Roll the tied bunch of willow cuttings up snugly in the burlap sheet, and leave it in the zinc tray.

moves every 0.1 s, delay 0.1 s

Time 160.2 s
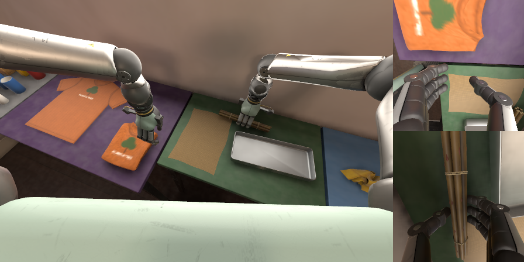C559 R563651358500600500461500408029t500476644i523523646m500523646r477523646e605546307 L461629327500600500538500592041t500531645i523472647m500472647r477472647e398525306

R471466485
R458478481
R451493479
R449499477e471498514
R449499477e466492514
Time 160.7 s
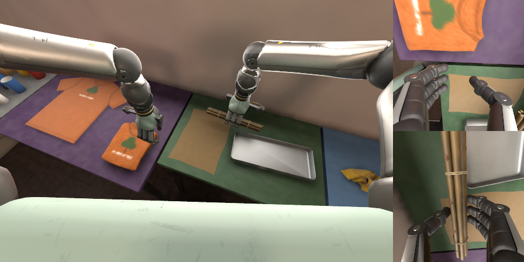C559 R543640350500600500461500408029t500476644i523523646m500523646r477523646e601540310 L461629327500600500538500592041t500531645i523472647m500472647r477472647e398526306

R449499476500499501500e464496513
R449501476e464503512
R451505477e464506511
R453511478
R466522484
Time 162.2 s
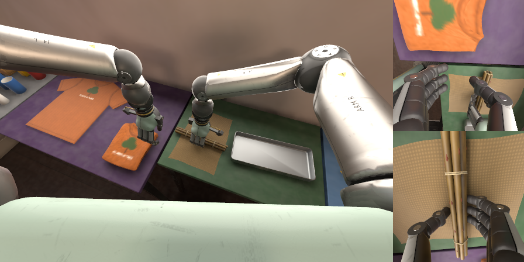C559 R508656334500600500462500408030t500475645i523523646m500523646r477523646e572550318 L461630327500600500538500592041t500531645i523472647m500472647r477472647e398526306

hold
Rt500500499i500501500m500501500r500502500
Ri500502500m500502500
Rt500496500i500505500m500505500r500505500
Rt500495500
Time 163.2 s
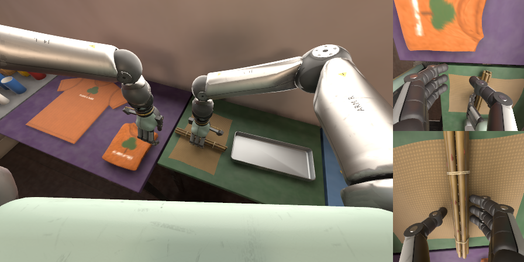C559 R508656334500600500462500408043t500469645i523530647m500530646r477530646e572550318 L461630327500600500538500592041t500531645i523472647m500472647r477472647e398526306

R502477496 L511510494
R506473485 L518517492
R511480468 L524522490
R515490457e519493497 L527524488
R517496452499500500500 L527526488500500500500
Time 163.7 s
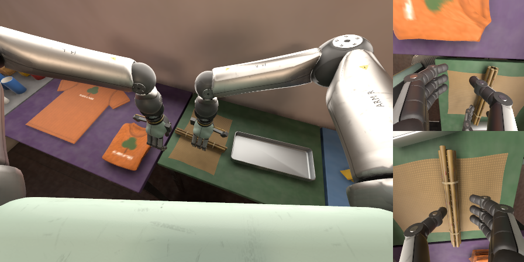C559 R511646324500600500462500408043t500468645i523530646m500530646r477530646e577545318 L470639324500600500538500592041t500531645i523472647m500472647r477472647e405531311

R516504454 L522526490
R514514459499500500500 L517528492500500500500
R510521470 L511526495
R504523486 L504520498500500500500
R501518496 L501512499
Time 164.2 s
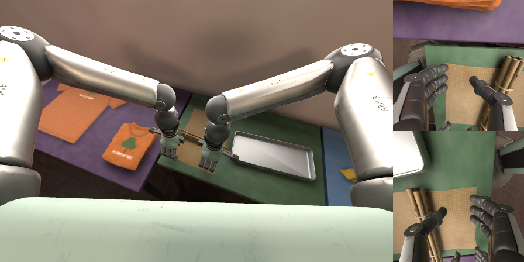C559 R518652304499600500462499408043t500468645i523530646m500530646r477530646e583548316 L479653320499600499538501592041t500531645i523472647m500472647r477472647e416541318

R500508499 Le504500501
R500501499
L500499498
hold
R501500499 L502500499
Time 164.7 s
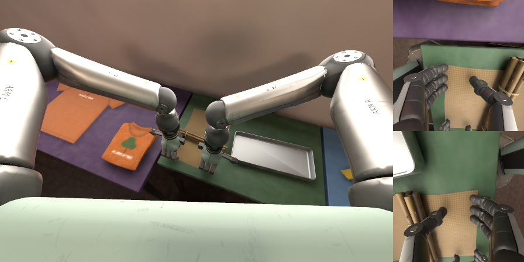C559 R518655304500600499462499408043t500468645i523530646m500530646r477530646e583552316 L479655320500600499538501592041t500531645i523472647m500472647r477472647e418542318

R502502498 L505499499
R502503498 L506501499
R501504498 L504504499
R500504499 L501505499
L500504499
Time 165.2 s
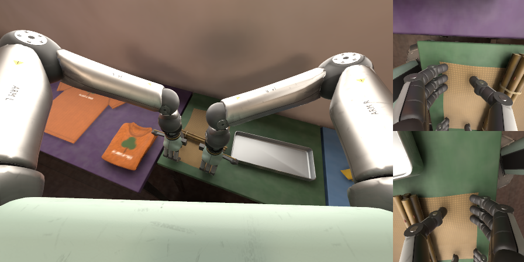C559 R518657304500600499462499408043t500468645i523530646m500530646r477530646e583553316 L481657320500600499538501592041t500530645i523472647m500472647r477472647e420544319

R500503499
L499503498
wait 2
R500502500t500504499i500497500m500497500r500497500 L500503499t500497500i500503500m500503500r500503500
R500502501t500505500i500496500m500495500r500495500 L500503500t500496500i500505500m500505500r500505500
R501502502i500496500 L501502501
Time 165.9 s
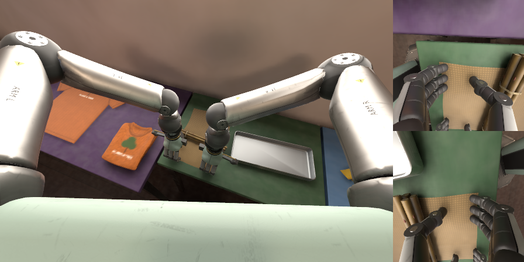C559 R519657304500600499462499408043t500469645i523529646m500529646r477529646e583553316 L481657320500600500538500592040t500530644i523472646m500472646r477472646e420544319

R502502503t500505500i500496500m500496500r500495500 L501502502t500496500i500505500m500505500r500505500
R501502503t500505500i500496500m500496500r500496500 L501502502t500496500i500505500m500505500r500505500
R501502502t500505500i500496500m500496500r500496500 L501502501t500496501i500505500m500505500
R501501502t500504500i500496500m500496500r500496500 L501502501t500497501i500505500m500504500r500504500
R501502503t500504500i500496500m500496500r500496500 L501502502t500497501i500504500m500504500r500504500
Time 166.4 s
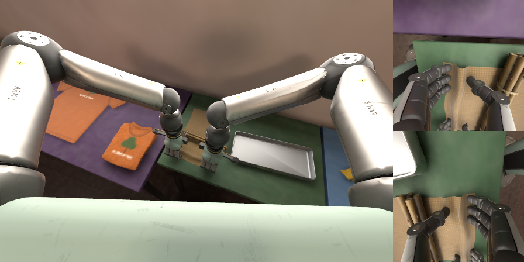C559 R519657305500600499462499408030t500475645i523524646m500523646r477523646e584553316 L482657322500600500538500592027t500524644i523479646m500479646r477479646e420544319

R501502503t500504500i500496500m500496500r500496500 Lt500496500i500505500m500504500r500504500
R502502502t500504501i500496501m500496501r500496501 L501503501t500496500i500504500m500504500r500504500
R502502502t500503501m500496501r500496501 L501503502i500505500m500504500r500504500
R501502502t500504500i500496500m500496500r500496500 L501502502t500497501i500504500m500504500r500504500
R502502503t500505500i500495500m500495500r500494500 L501502502t500497501i500504500m500504500r500504500
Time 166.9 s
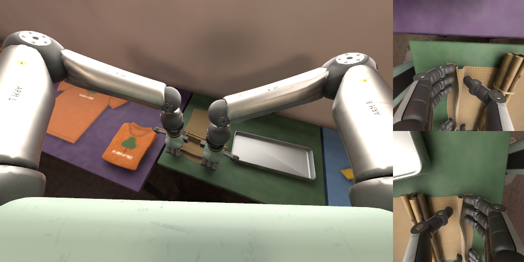C559 R520657307499600499462499408019t500481645i523519647m500518647r477517647e585553316 L483657323500600500538500592015t500518644i523486646m500485646r477485646e421544320

R502502503i500495500m500495500r500495500 L501502502t500497501i500504500m500504500r500504500
R501502502t500504500i500496500m500495500r500495500 L500503501t500497501i500504500m500504500r500504500
Rt500504500i500496500m500495500r500495500 Lt500497501i500504500m500504500r500504500
Rt500504500i500496500m500495500r500495500 Lt500497501i500504500m500504500r500504500
Rt500504500i500496500m500495500r500495500 Lt500497500i500504500m500504500r500504500
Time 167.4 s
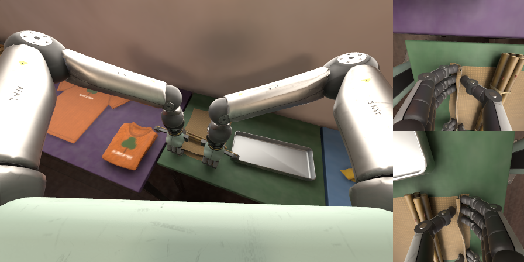C559 R520657308499600499462499408006t500487644i523512646m500511646r477510647e586553316 L483657325500600500538500592003t500512644i523492646m500491646r477490646e422544320

Rt500504500i500496500m500495500r500495500 Lt500496500i500504500m500504500r500504500
R501502499t500504500i500496500m500495500r500495500 L499503497t500501500i500504500m500505500r500504500
Rt500499500i500496500m500495500r500495500 Li500505500m500505500r500504500
R501501499i500496500m500499500r500496500 L499502498t500501500m500500499r500505500
R501496501i500496501 L500496500t500497499i500501500m500503499r500501500
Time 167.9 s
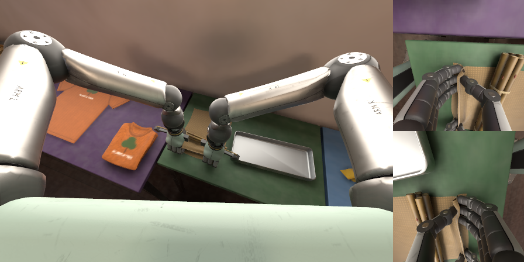C559 R520657308499600499462499408000t500488645i523506646m500506647r477503647e586552316 L483657325500600500538500592000t500512645i523497647m500494647r477496646e422544320

R502489503i500495500 L501489502t500488495i500504497m500507497r500504497
R502482504t500504499i500499499m500497499r500498499 L502483504t500481491i500508495m500511495r500507495
R503480507t500512495i500496497m500492497r500494497 L504480506t500479489i500508495m500513494r500508495
R505482514t500519491i500493496m500488495r500490495 L507482512r500506497
R508485521t500521489i500492496m500487494r500489495 L509485520t500481490i500502499
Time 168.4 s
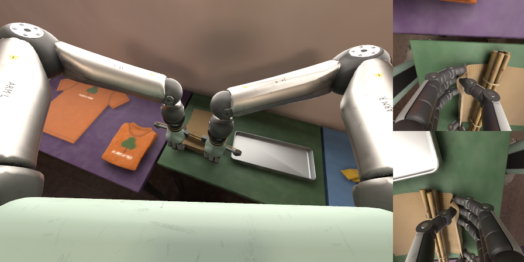C559 R521650311499600499462499408000t500488645i523501646m500506647r477500646e588548315 L484650326500600499538501592000t500510644i523505642m500492647r477502643e421540319

R512490527 L511490526
R513495529m500486494 L512495528
R512499526 L510499525m500515494
R510502521 L508502520
R506502511 L504502511
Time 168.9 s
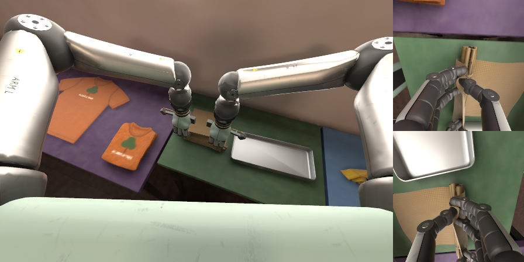C559 R526646325499600499462499408000t500490645i523494642m500507647r477495645e592544313 L490646340500600499539501592000t500509644i523507641m500492647r477502643e428538320

hold
hold
hold
R501500499t500517491i500502501m500488495r500497498 L499501500t500483491i500499501m500514495r500503499
R501500501t500503496i500516504m500502498r500512501 L499501501t500491495i500492503m500507497r500496501
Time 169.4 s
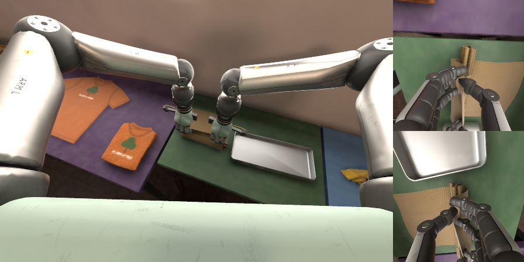C559 R528647328499600499462499408000t500490645i523494642m500507647r477495645e593544313 L491646343500600499539501592000t500509644i523507641m500492647r477502643e430538321

R502501502t500481501i500533506m500515500r500529503e500498501 L500501502t500503499i500483504m500498498r500487502
R502501503t500471501i500536504m500529500r500540502e500498501 L501501503t500508501i500483504m500493499r500483503
R503500505t500471501i500525501e500499500 L503501505t500510502i500485503m500493500
R504500507t500482500i500517499m500518499 L503500506
R504497509 L504497509t500504500
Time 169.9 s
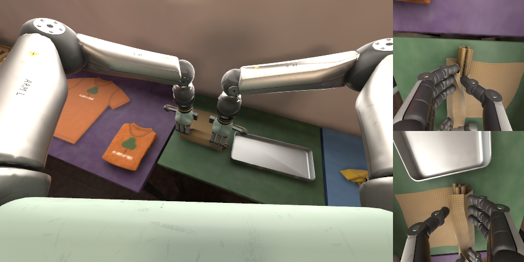C559 R529648330500600499462499408044t500469645i523529647m500530647r477531647e593544313 L492647345500600499538501592010t500514644i523489646m500486646r477487646e432539321

R504495510 L505495509501500500500t500501500i500498500
R504489508m500501500 L506489504506500498500e498491499
R505483506 L508484497511500495500
R511480504 L510488491514500494500
R520481504 L513494488514500494500
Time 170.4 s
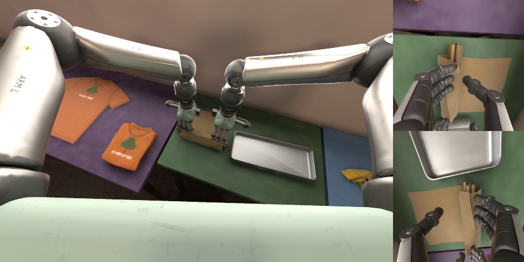C559 R531643335500600499462499408060t500460645i523538646m500538646r477538647e594540312 L495643348503600507538492592015t500517645i523485647m500484647r477485647e431536320

R528486504 L516499486514500494500
R531491502 L518501485514500494500
R531494501501500500500 L518503485514500494500
R529496500 L516503486514500495500
R524498499e514495490 L513505487512500495500
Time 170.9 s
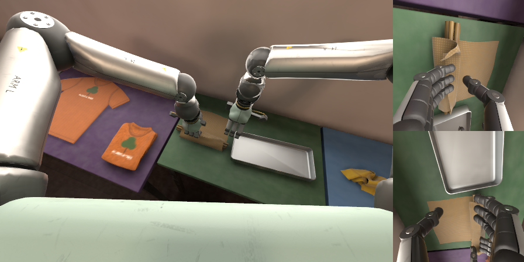C559 R546636337499600500462500408060t500460645i523538646m500538646r477538647e607536306 L504642342514593534536464586015t500517645i523485647m500484647r477484647e430537321

R517498499e510496493 L510507489509500496500
R508498500 L505505494505500497500
hold
hold
hold
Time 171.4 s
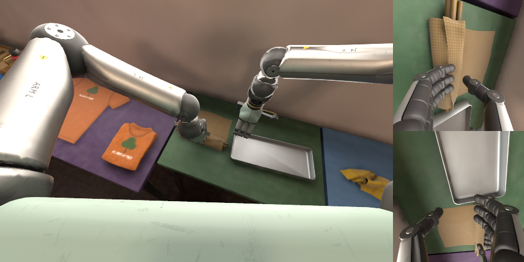C559 R554636338499600500462500408060t500460645i523538646m500538646r477538647e612536302 L509645338519587546533450580015t500517645i523485647m500484647r477484647e434542322

hold
hold
R500499499 L500499498
hold
hold
hold
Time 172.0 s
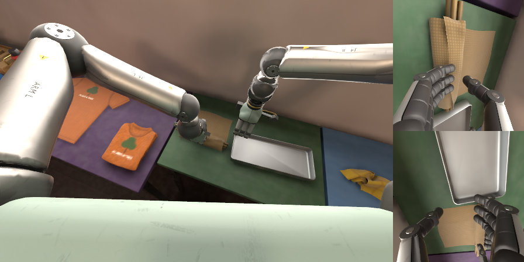C559 R554636337499600500462500408060t500460645i523538646m500538646r477538647e612536302 L509645338519587546533450580015t500517645i523485647m500484647r477484647e434542322

L500508500
L501516503
L505514512
L508511521502500500500i500497501e508507501
L509510523508500497500i500494502r500495502e506508501
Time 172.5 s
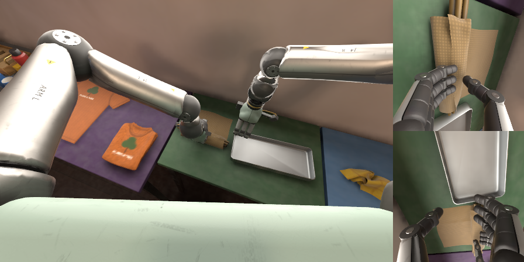C559 R554636338500600500462500408060t500460645i523538646m500538646r477538647e612536303 L511648342520586547533449580010t500517645i523490644m500489644r477490644e435545323

L507508521514500494500i500492503m500492503r500492503
L506508520516500493500i500490504m500491504r500490504
L506508519516500494500i500489505m500489505r500488505
L507509522511500496500i500487505m500488505r500487505
L509511526i500486506m500486506r500485506
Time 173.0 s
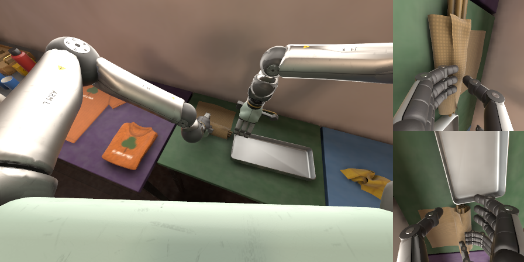C559 R554635338500600500462500408060t500460645i523538646m500538646r477538647e612536303 L516648354528570566527428564009t500517645i523491644m500491644r477491644e436548323

R500500500 L510514528i500485506m500485506r500484506
L510513527499500501500i500483506m500483506r500482506e505515500
L507499522494500503500i500481506m500481507r500480507e499508500
L502486512489500505500i500479506m500479507r500478507e500492501
L494487494488500505500i500481505m500481505r500480505
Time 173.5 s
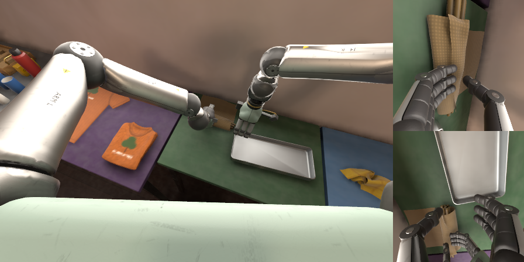C559 R554636338500600500462500408060t500460645i523538646m500538646r477538647e612536303 L521646366527572564528431567015t500517645i523484647m500485647r477485647e437550323

L487495475489500505500m500489502r500488502
L484498465489500505500i500500499m500496501r500495501
L486497467489500505500i500511497m500509497r500509498
L491498480i500513497m500513497r500513497
Lm500511497r500512497
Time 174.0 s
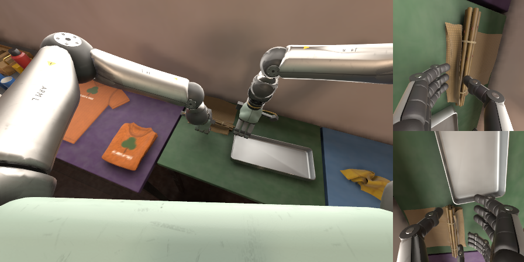C559 R554636337499600500462500408060t500460645i523538646m500538646r477538647e612536302 L515645352520586547533449579024t500518645i523477648m500476649r477475649e435546322

L499500499499499501500m500506498r500507498
L499499499i500502499
L499498498500500500500
hold
L499499500
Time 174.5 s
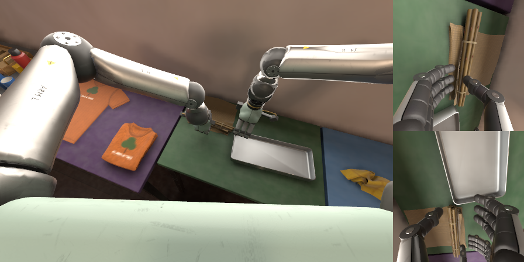C559 R554636337499600500462500408060t500460645i523538646m500538646r477538647e612536302 L515645351519587546533450580015t500517645i523484647m500484647r477484647e435546322

L500499511500501500500
L500499523500503500500
L500506524
L501514518500502500500
L505514517
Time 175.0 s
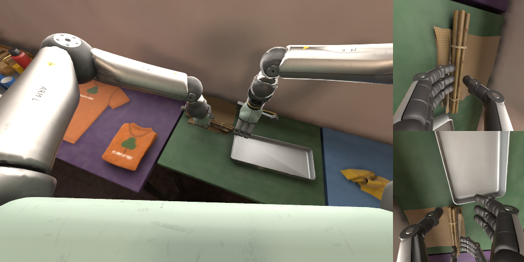C559 R554636337499600500462500408060t500460645i523538646m500538646r477538647e612536302 L515647360520587545536450579015t500517645i523484647m500484647r477484647e435546322

L509508521501500499500e513506501
L510504521507500496500
L509501518514500494500
L507501517517500492500
L507500517516500492500
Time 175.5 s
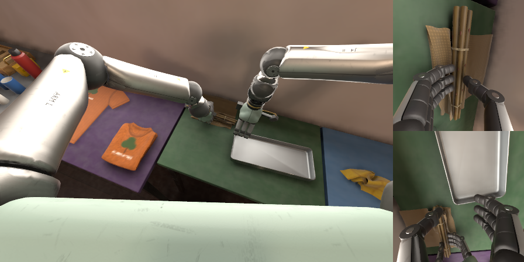C559 R554636337499600500462500408060t500460645i523538646m500538646r477538647e612536302 L520650371525579556533438571015t500517645i523484647m500484647r477485647e437551322

L507501519511500495500
L510503523505500498500
L511505525
L512505524
L509490519496500501500
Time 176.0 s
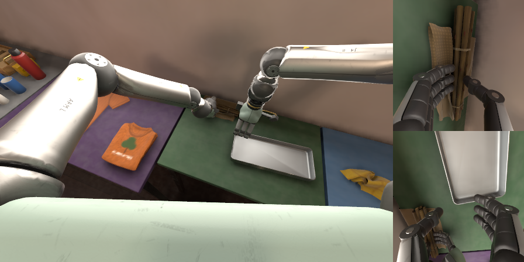C559 R554636337499600500462500408060t500460645i523538646m500538646r477538647e612536302 L526652384530569566529428563015t500518645i523484647m500484647r477485647e441556322

L505473511492500503500e511481502
L496474495490500505500
L489488475488500506500
L484497467488499506500
L484499467489500505500
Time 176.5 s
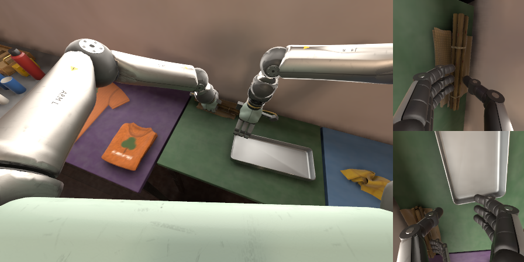C559 R554636337499600500462500408060t500460645i523538646m500538646r477538647e612536302 L525644381524581553534442574015t500518645i523484647m500484647r477485647e444549322

L488499477492500503500
hold
hold
hold
hold
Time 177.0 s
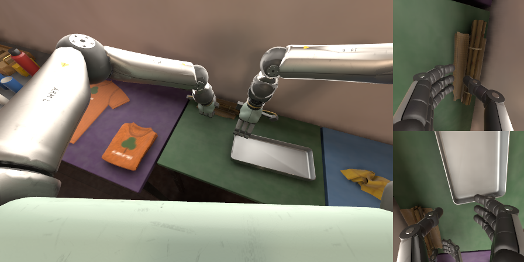C559 R554636337499600500462500408060t500460645i523538646m500538646r477538647e612536302 L521644374521586546536450579015t500518645i523484647m500484647r477485647e441547322

L499499498
hold
L497497500
L487490504498500501500
R498499502 L476482509496499502500
R491499512 L467476511495499502500
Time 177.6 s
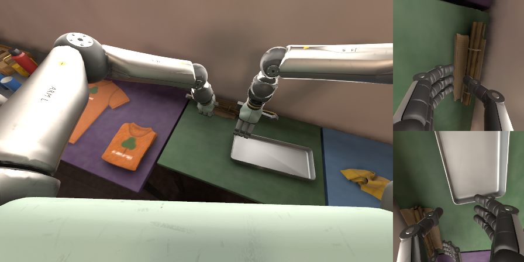C559 R554636337499600500462500408060t500460645i523538646m500538646r477538647e612536302 L519643375520587545536451579015t500517645i523484647m500484647r477485647e440545322

R484499524 L461473511494499502500
R479499534 L456475509494499503500
R476498539 L454479505494499503500e476482494
R476498540 L454482501494499502500e473484492
R477499540 L453484498494499502500e474488492
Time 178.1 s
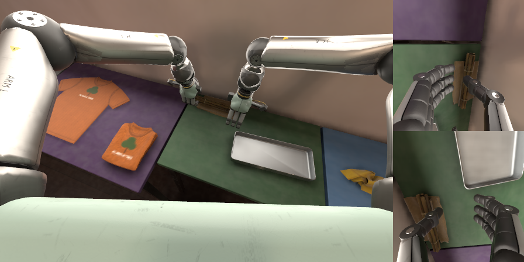C559 R546636352500600500462499408060t500460645i523538646m500538646r477538647e600536309 L498630380515592536537461585015t500517645i523484647m500484647r477485647e426535320

R476499540 L452485497494499503500
R476499539 L455487497494499503500
R476502538501499500500 L462489498495499502500
R476506535 L472491498496499502500
R478510525 L486495498
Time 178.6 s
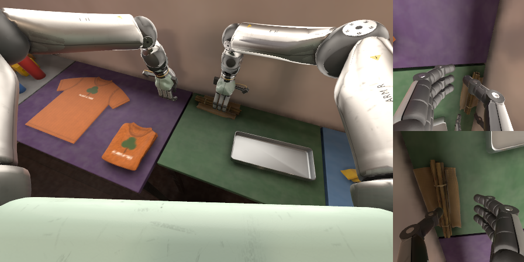C559 R532636374500600499462499407060t500460645i523538646m500538646r477538647e574539318 L473623379511596526536472589015t500517645i523484647m500484647r477485647e412529314

R483512514 L497498499
R493507505
hold
R502499498
hold
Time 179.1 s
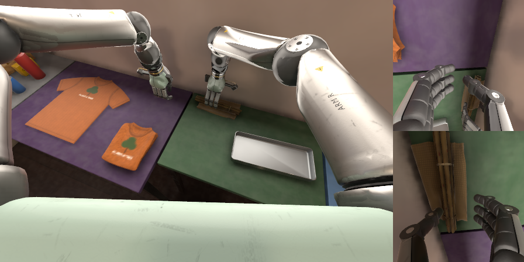C559 R525641382500600500462499407060t500460645i523538646m500538646r477538647e557545318 L469622379510597524536474590015t500518645i523484647m500484647r477485647e411528313

hold
hold
hold
R502499497
hold
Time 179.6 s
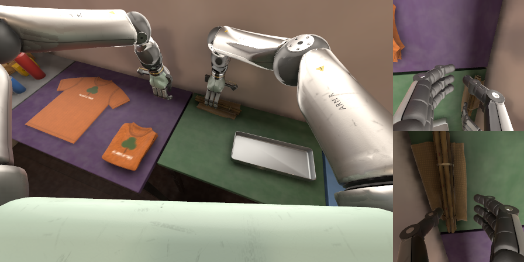C559 R525641382500600500462500407060t500460645i523538646m500538646r477538647e558545318 L469622379509597524536474590015t500517645i523484647m500484647r477485647e411528313

hold
hold
R501516499500501500500
R502532500500502500500
R501535499
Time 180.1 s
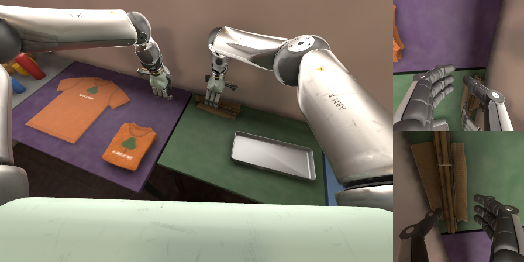C559 R525643383500600500462500408060t500460645i523538646m500538646r477538647e557547319 L469622379509597524536474590015t500517645i523484647m500484647r477485647e410528313

R501526499
R501516496
Rt500501500
hold
hold
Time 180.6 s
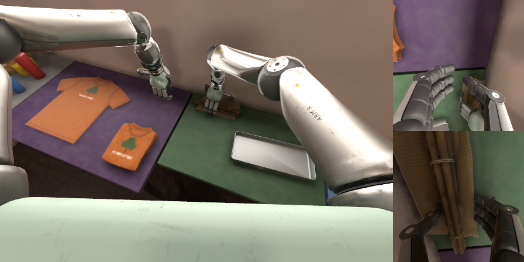C559 R525656383500600500461500408061t500460645i523538646m500538646r477538647e552556317 L469622379509597524536474590015t500517645i523484647m500484647r477485647e411528313

hold
hold
Rt500502500
hold
hold
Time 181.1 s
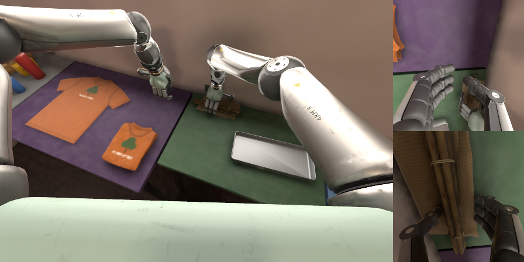C559 R525656383500600500461500408060t500460645i523538646m500538646r477538647e552556318 L469622379509597524536474590015t500517645i523484647m500484647r477485647e411528313

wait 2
Rt500501500i500499500m500499500r500498500
Rt500501500i500495500m500495500r500495500
Rt500501500i500492500m500492500r500492500
Rt500500499i500489500m500489500r500489500
Rt500500499i500489500m500489500r500488500
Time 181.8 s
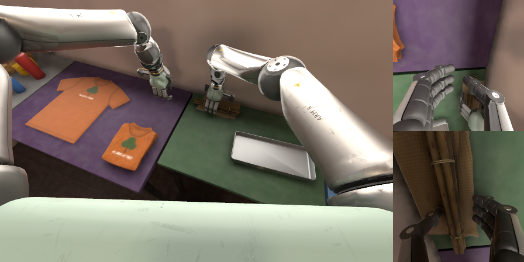C559 R525655383500600500461500408056t500460645i523534647m500534646r477534647e552556318 L469622379509597524536474590015t500517645i523484647m500484647r477485647e411528313

Rt500500501i500488500m500488500r500488499
Rt500500501i500495500m500495500r500494499
R502499497i500495500m500495500r500495500
Rt500503500i500499500m500499500r500499500
R501499497t500509499i500497499m500497499r500497499
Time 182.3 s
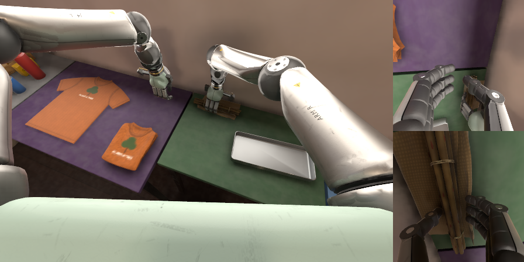C559 R525656383500600500461500408044t500460645i523521647m500521647r477520646e553556318 L469622379509597524536474590015t500517645i523484647m500484647r477485647e411528313

Rt500517497i500493498m500494498r500493498
Rt500521495i500490497m500490497r500490497
Rt500519495i500490497m500490497r500489497
Rr500489497
Rt500518496i500491498m500491498r500489497
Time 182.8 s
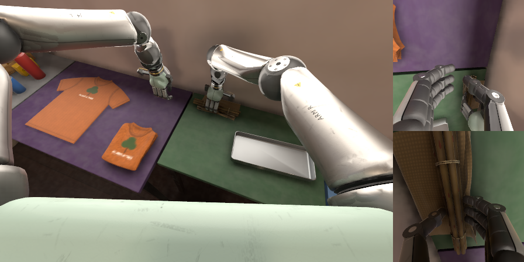C559 R525656383500600500461500408031t500468644i523517645m500517645r477518646e553556318 L469622379509597524536474590015t500517645i523484647m500484647r477485647e411528313

hold
Rt500518495i500491497
hold
hold
R497500487t500519495i500490497m500490497r500488496
R493500477
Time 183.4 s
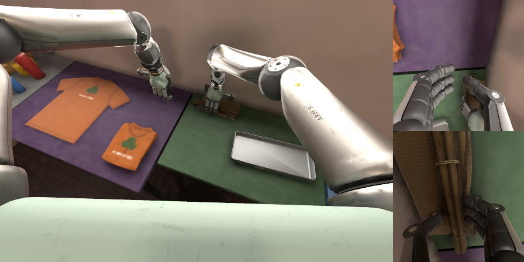C559 R525655383500600500461500408031t500468644i523516646m500517646r477517646e553556318 L469622379509597524536474590015t500517645i523484647m500484647r477485647e411528313

R492499474
R491499474
R490499474e512495501
R490499475500499500500
R491499478
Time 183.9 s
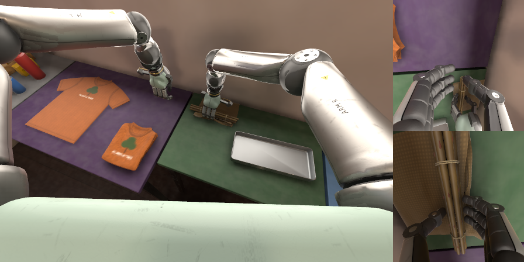C559 R520655370500600500461500408031t500468644i523516646m500516646r477517646e565551318 L469622379509597524536474590015t500518645i523484647m500484647r477485647e410528313

R493499480
R497499488
hold
R500499499
hold
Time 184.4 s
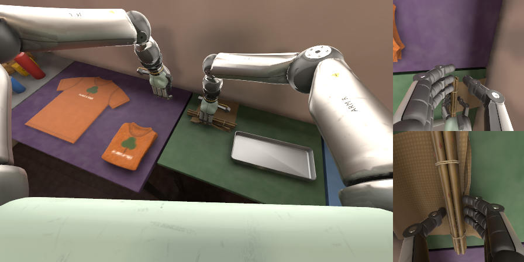C559 R517655363500600500462500408031t500468644i523516646m500516646r477517646e568551318 L469621379509597524536474590015t500517645i523484647m500484647r477485647e410528313

hold
hold
R500499499
R500499500
R500499500
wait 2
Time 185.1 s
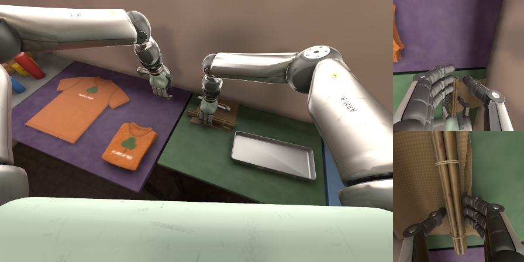C559 R517655363500600500462500408031t500468644i523516646m500516646r477517646e568551318 L469621379509597524536474590015t500517645i523484647m500484647r477485647e410528313

hold
Rt500515497i500496498m500495498r500494498
Rt500504499i500509500m500508500r500507500
Rt500495500i500517500m500513500r500513500
Rt500492501i500515501m500520501r500519500
Rt500490501i500515500m500516500r500516500
Rt500495501i500509500m500510500r500509500
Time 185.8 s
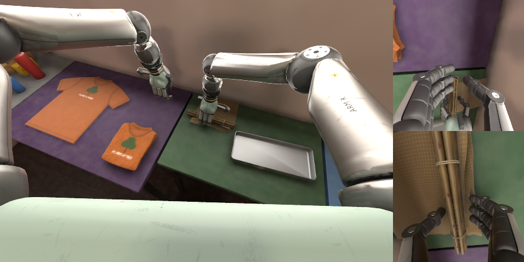C559 R517655363500600500462500408051t500464645i523531647m500532647r477532647e568551318 L469621379509597524536474590015t500517645i523484647m500484647r477485647e411528313

Rt500498500m500503500
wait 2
R500498499
R500487499
R501473499 L501499498
R507462497 L511502496502500499500
